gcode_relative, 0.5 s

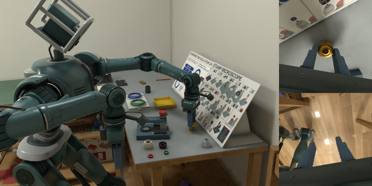R 342 -321 149, 0 -1 -100, 31 -95 1, 47. L 561 180 40, 0 -1 -100, -32 -95 0, 35. Base. Camera 566 -1007 616, -19 92 -33, 98 19 -5

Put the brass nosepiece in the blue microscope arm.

T2 G91 G1 X-8.0 Y-1.8 Z81.7 A0.0 B0.0 C0.0 S25.9
